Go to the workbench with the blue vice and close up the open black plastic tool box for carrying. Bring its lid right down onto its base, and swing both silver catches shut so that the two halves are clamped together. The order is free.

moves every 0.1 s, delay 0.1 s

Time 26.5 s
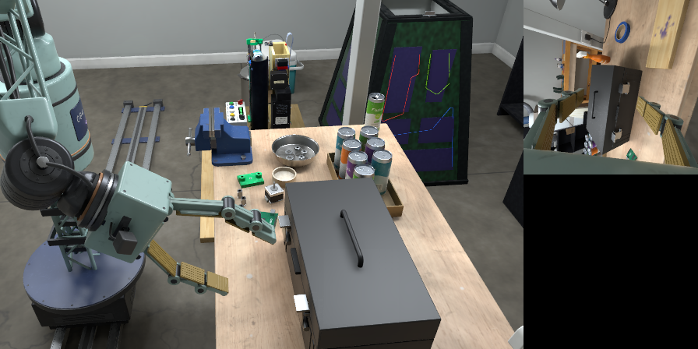C536 R493643384582557506443582495130e383524464

hold
hold
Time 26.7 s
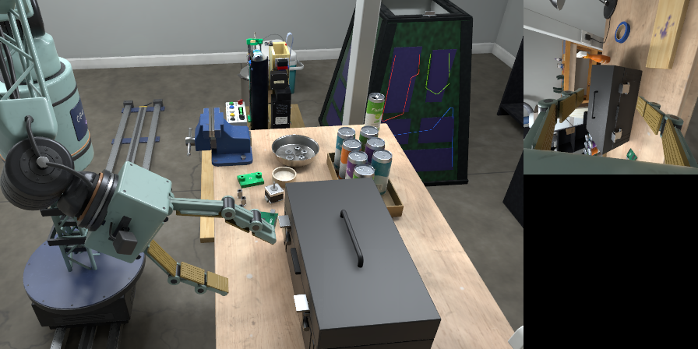C536 R493643384582557506443582495130e383524464

done
